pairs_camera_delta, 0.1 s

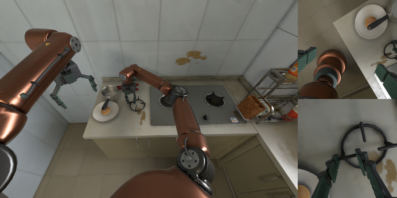R -144 19 965, 0 67 75, 99 8 -7, 43. L -328 -3 577, 0 67 74, 69 -54 48, 138. Camera 780, 0 -67 -75

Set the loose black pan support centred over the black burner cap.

R: position x=+0 y=-3 z=-4 grip=-13 | L: position x=+0 y=+0 z=+0
